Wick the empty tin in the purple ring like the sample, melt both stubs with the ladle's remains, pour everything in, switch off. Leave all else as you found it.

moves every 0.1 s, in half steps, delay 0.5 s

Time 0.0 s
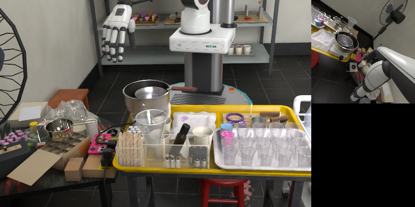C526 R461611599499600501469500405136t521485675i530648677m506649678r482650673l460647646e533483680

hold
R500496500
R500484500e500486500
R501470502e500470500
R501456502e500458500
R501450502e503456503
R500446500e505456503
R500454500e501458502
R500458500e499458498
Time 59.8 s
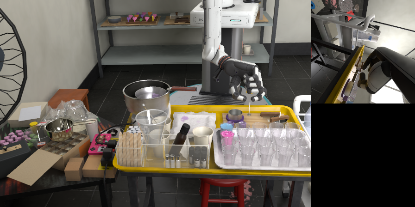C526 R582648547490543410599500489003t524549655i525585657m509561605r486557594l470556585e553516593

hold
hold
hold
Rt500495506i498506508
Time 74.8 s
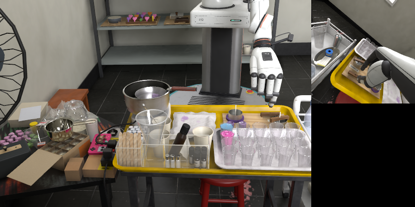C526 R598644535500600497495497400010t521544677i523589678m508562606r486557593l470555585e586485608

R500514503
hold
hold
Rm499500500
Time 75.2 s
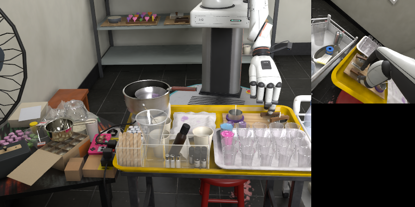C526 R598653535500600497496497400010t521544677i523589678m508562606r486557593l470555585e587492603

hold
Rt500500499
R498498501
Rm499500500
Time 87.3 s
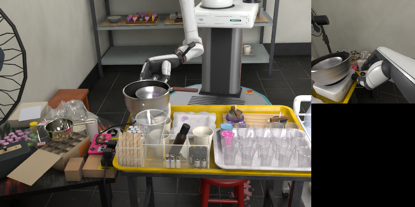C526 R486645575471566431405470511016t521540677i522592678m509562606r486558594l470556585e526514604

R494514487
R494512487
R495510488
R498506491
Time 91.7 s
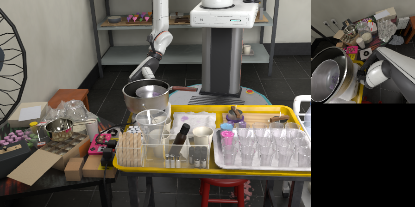C526 R482653566522563425410543510009t522544677i523586678m509564589r486561580l469560572e511500624

Ri499506500
hold
Rt500501500i499506501
Ri499506501
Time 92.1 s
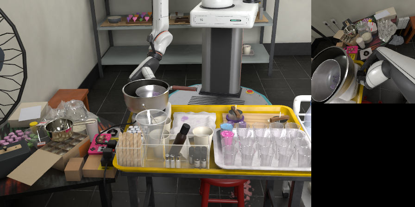C526 R482653566522563426410543510013t521542677i523586678m509564589r486561580l469560572e511500624

hold
Ri499507502
hold
hold
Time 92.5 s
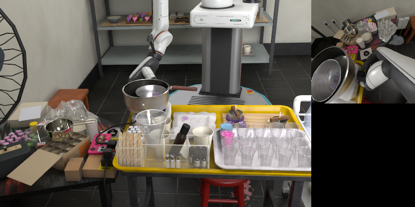C526 R482653566522563426410543510016t521539676i523588677m509564589r486561580l469560572e511499624

R496486514t500493500i498516501m500498507r500500504l500497504
R494470524t500490500i498522501m500499506r501498505l500498504
R497462527i498519500m500498511r501497510l500497508
R507462523500500503500i500502499m500499510r500498508l501499504
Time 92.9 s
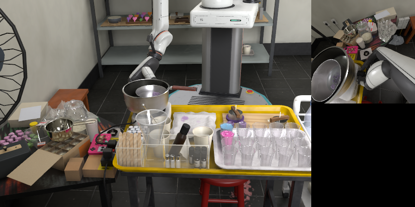C526 R482653566522563425410543510015t521540676i523589677m509564589r486561580l469560572e511499624

R523462517499500508500i501494499m499500508r499500505
R539462511500500516500i501492500m499500505r499500503l501500502
R558460506501500523500r499500503
R571460502505498527500m500500502l500500502
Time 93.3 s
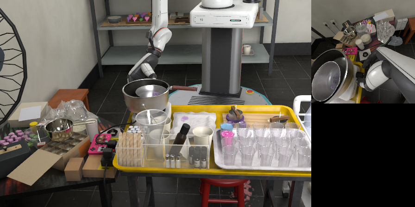C526 R481649569522563426410543510030t521533676i521607679m509563594r487559584l469557576e511497627

R575460498508496528500r500499502l500500503
R577460494511494528500
R575466488512492526500l501500502
R571472481514488525500
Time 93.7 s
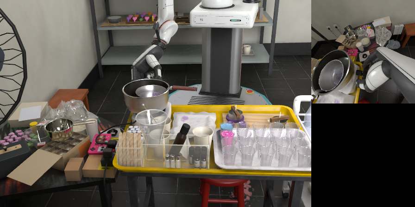C526 R486641573517565426407536511031t521530676i522604678m509562604r486558591l469556581e515489628

R566478472515486524500
R562484465517484520500l500499501
R561490458519482516500
R557492456520482511500
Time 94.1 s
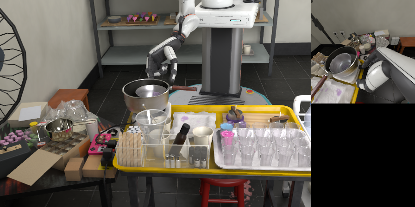C526 R501633573505573432402515509031t521530676i522603678m509562605r486557594l469556584e531482621

R556492454522480510500
R556492452523478509500
R555494453524478506500
R551494456524480506500
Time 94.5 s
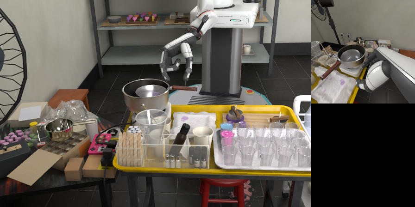C526 R515630567499581442400498500031t521530676i522603678m509562605r486557594l470555585e549478615

R550492457522480504500
R550492457521478503500
R548494458520478504500
R548494461520480504500
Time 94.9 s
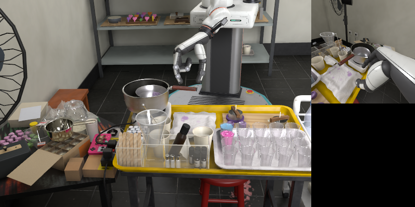C526 R527629558499590456402492485031t521530676i522603678m509562605r486557594l469555585e561475616

R550494460520480504500
R550496457520478504500
R550500454518478506500
R553504449517480504500
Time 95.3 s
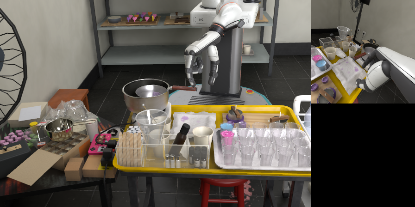C526 R538628549501596472405492469031t521530676i522603678m509562605r486557594l469555585e568473617

R555512445515486503500
R551522440513490500500
R550530436509492498500
R547534435506496498500
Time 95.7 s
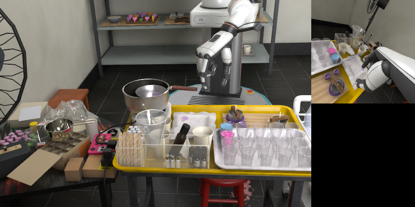C526 R549628540500599487411494454031t521530676i522603678m509562605r486557594l469555585e573474616

R541534441
R532528451
R516514473
R503502492
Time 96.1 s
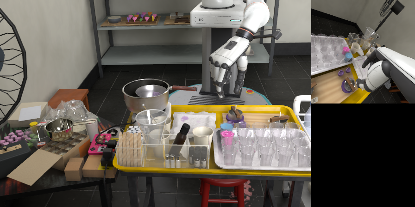C526 R560632528499600498416498446031t521530676i522603678m509562605r486557594l469555585e579481610

hold
hold
hold
hold
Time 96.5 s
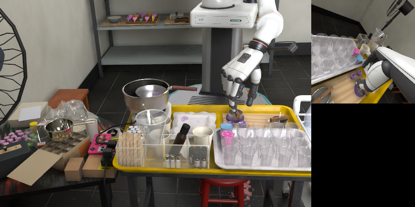C526 R568639517500600501417500445031t521530676i522603678m509562605r486557594l469555585e583492602

hold
hold
R497496503
hold
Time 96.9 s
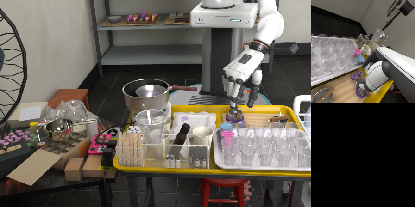C526 R568639516500600500417500445031t521530676i522603678m509562605r486557594l469555585e583493602

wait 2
R501524502500496500500t500504501i500494500
R503546503500494500500
R501552504500494500500t500504500i500494499
R500538503t500501499i500498499
R500532503499498498500t500509498i500490498m500500498r500500498l501501498
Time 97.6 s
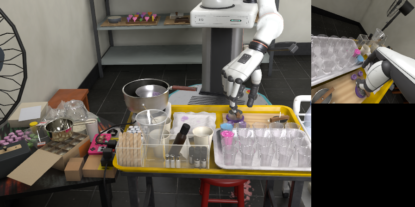C526 R568639516500600500417500445031t521530676i522603678m509562605r486557594l469555585e583493602

R500528503t499502500i499499500m500500501r500501500l501500500
R498526501t500506499i500495499m500500499r500500499l501500499
R498522501t501518495i502483495m500500497r500501497l500501497
R500512503t500502500i500498500m500501500r500499500l500501500
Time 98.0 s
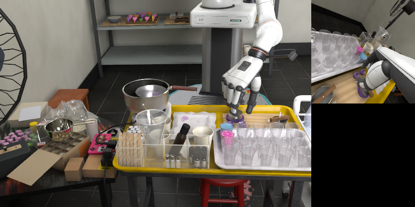C526 R569647516500600500419500442025t522534677i522598678m509562605r486557594l469555585e584498599

Rt501509498i501492498m500500498r500500498l500500498
Rt500491503i499509503m500500503r500500503l500500502
Rt500491502i499509502r500500502l500499502
Rt499489502i498510502
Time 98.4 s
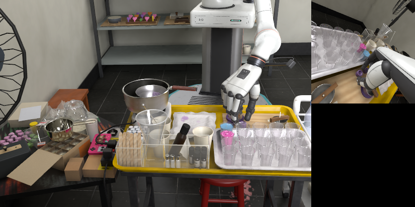C526 R569654517500600500419500441018t521539676i522594677m509562605r486557593l470555584e584503597

Rt499503500i499499500
Rt500508500i500494500
hold
Rt500506500i500494500
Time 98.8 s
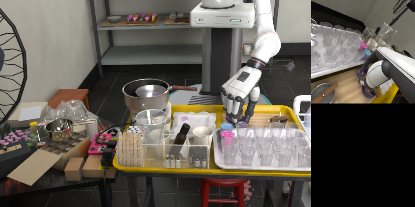C526 R569655517500600500419500441010t522544675i523589676m509562603r486557592l470556583e584504596

Rt500505500i500493500
Rt500505500i500493500
Rt500501499i500497499
Rt501505498i501494498m500500498r500501498l501501498
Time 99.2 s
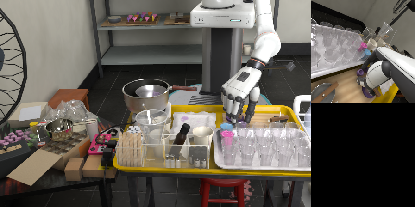C526 R569656517500600500419500441017t521540677i521595678m509562605r486557594l469555585e584504596

Rt501509497i502491497m500499495r500500496l501501496
Rt501512497i501491497r500500496
Ri501490497m500500495r500500496l501501496
Rm500500495r500500496l501501496
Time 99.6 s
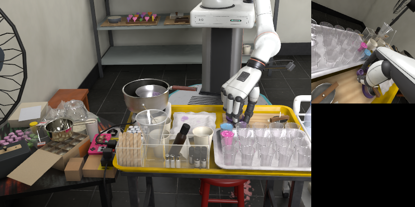C526 R569655517500600500419500441009t521545677i521589679m509562605r486557594l469555585e584504597

Rr500500496
Rm500500496r500501496l500501497
Rm500500496r500501496l500501497
R498494501
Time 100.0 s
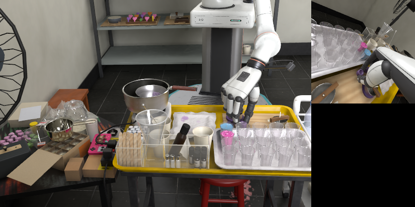C526 R569656517500600500419500441007t521545677i522587678m509561601r486557591l470556582e584504596

R498476501m500500496r499501496l500501497
R498454501
R498430501m500501497r499501497l500501497
R500414503
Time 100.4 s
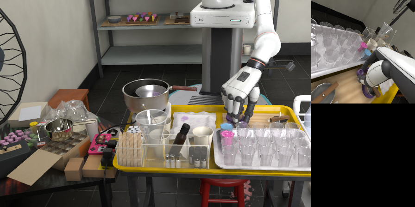C526 R569656517500600500419500441007t521546677i522587678m509561596r486557586l470557577e584504596

R500396503498498501500m500502498r500502499
R497392503
R490398504498500501500
R478412505r499502499
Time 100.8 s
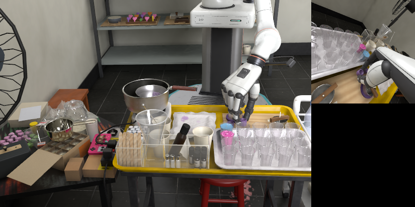C526 R569651517500600500419500441008t521546677i522587678m509562592r486558581l469559574e584500598

R459432511502504499500
R439450515502506499500
R419470520502510499500
R406484523503512500500
